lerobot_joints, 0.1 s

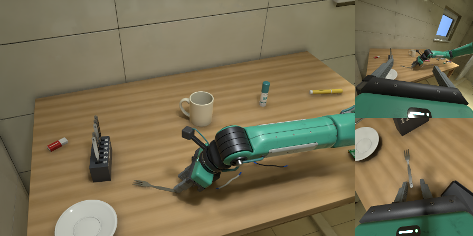R joints 2 53 -17 117 -150 64 35, 549 -389 31, 60 0 -80, 1 -100 0, 34. L joints 30 17 -17 105 -82 71 -47, 567 24 297, 4 -100 -7, -100 -4 2, 110. Torso joints 725. Camera 389 160 714, 23 -74 -63, -96 -28 -2
{"right_j1.pos": 1.8, "right_j2.pos": 53.1, "right_j3.pos": -17.1, "right_j4.pos": 116.6, "right_j5.pos": -149.6, "right_j6.pos": 63.5, "right_j7.pos": 34.7, "right_grip.pos": 31, "left_j1.pos": 30.1, "left_j2.pos": 16.6, "left_j3.pos": -17.4, "left_j4.pos": 105.4, "left_j5.pos": -82.4, "left_j6.pos": 70.6, "left_j7.pos": -46.8, "left_grip.pos": 100, "t1.pos": 724.9}

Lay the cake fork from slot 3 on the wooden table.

{"right_j1.pos": 2.5, "right_j2.pos": 56.0, "right_j3.pos": -15.0, "right_j4.pos": 120.9, "right_j5.pos": -145.5, "right_j6.pos": 68.4, "right_j7.pos": 35.8, "right_grip.pos": 35, "left_j1.pos": 30.1, "left_j2.pos": 16.6, "left_j3.pos": -17.4, "left_j4.pos": 105.4, "left_j5.pos": -82.4, "left_j6.pos": 70.6, "left_j7.pos": -46.8, "left_grip.pos": 100, "t1.pos": 725.0}
